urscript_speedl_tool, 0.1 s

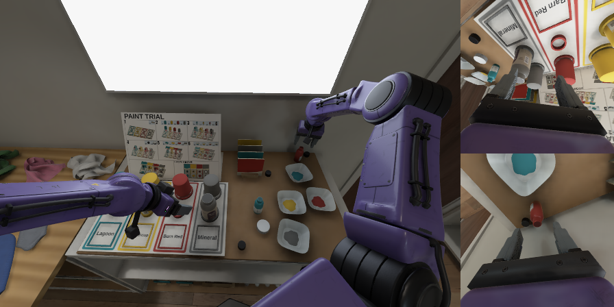R 339 547 622, 8 97 25, -96 0 29, 63. L -166 512 296, 30 87 40, -80 0 60, 77. Base. Camera 684, 0 70 71, 100 0 0

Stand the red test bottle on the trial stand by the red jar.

speedl(in_tool([0.015, 0.007, 0.106, 0.00, 0.00, 0.00]), a=5) # right
rq_move(85) # right
speedl(in_tool([0.000, 0.000, 0.000, 0.00, 0.00, 0.00]), a=5) # left
rq_move(47) # left
set_base([0.000, 0.000, 0.00])
